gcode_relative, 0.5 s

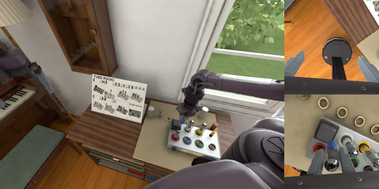R 352 -445 195, 0 0 -100, -26 -97 0, 30. L 493 136 549, 0 0 -100, 0 -100 0, 110. Base. Head -29 46. Camera 126 -41 798, 61 -33 -72, -48 -88 0

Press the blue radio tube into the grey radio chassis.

T1 G91 G1 X-77.1 Y8.4 Z-42.3 A0.0 B0.0 C0.0 S16.3
T2 G91 G1 X-0.3 Y0.2 Z0.0
